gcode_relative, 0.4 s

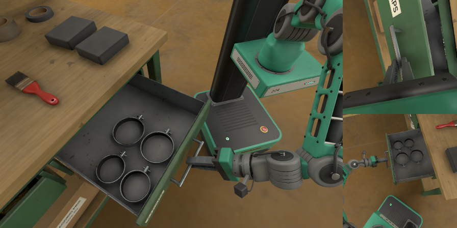R 372 -475 55, -44 -73 -53, -38 -38 84, 11. Camera 536 -579 629, -54 13 -83, 25 97 -2

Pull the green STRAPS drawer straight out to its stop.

G91 G1 X8.8 Y9.4 Z0.0 A0.0 B0.0 C0.0 S0.0
